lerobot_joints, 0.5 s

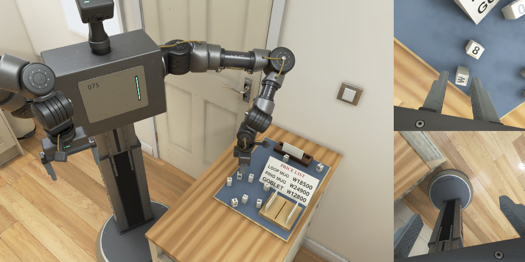R joints 154 25 -128 141 -43 32 -160, 336 -193 432, 0 0 -100, 0 -100 0, 110. L joints 81 69 -121 123 -57 -23 13, 320 425 75, 0 0 -100, 82 -58 0, 32. Torso joints 909. Base. Camera 1027 -174 1129, -65 35 -68, 47 88 0
{"right_j1.pos": 153.9, "right_j2.pos": 24.8, "right_j3.pos": -128.0, "right_j4.pos": 141.3, "right_j5.pos": -42.9, "right_j6.pos": 31.9, "right_j7.pos": -159.5, "right_grip.pos": 100, "left_j1.pos": 81.3, "left_j2.pos": 68.7, "left_j3.pos": -121.5, "left_j4.pos": 122.7, "left_j5.pos": -56.7, "left_j6.pos": -23.0, "left_j7.pos": 12.7, "left_grip.pos": 29, "t1.pos": 909.3, "forward.pos": 0.0, "left.pos": 0.0, "turn_left.pos": 0.0}

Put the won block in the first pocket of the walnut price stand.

{"right_j1.pos": 153.8, "right_j2.pos": 24.9, "right_j3.pos": -128.0, "right_j4.pos": 141.3, "right_j5.pos": -42.9, "right_j6.pos": 31.8, "right_j7.pos": -159.6, "right_grip.pos": 100, "left_j1.pos": 79.8, "left_j2.pos": 66.7, "left_j3.pos": -121.5, "left_j4.pos": 122.8, "left_j5.pos": -56.0, "left_j6.pos": -24.4, "left_j7.pos": 16.2, "left_grip.pos": 29, "t1.pos": 909.4, "forward.pos": -0.1, "left.pos": 0.0, "turn_left.pos": 0.0}
